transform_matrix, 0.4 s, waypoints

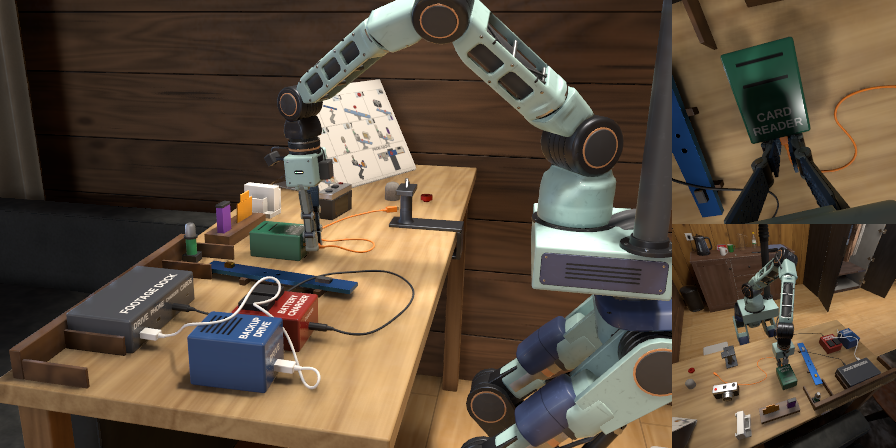R 529 10 36, -8 -1 -100, -2 -100 1, 13. Base. Camera 142 1332 506, 24 -92 -30, -97 -25 -1
matrix: 0.997 -0.016 -0.080 0.529 -0.016 -1.000 -0.006 0.010 -0.080 0.007 -0.997 0.036; gripper: 0.013
base: 0.000 0.000 0.000

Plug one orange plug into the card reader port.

matrix: 0.997 0.019 -0.079 0.532 0.019 -1.000 -0.009 0.010 -0.079 0.007 -0.997 0.029; gripper: 0.007
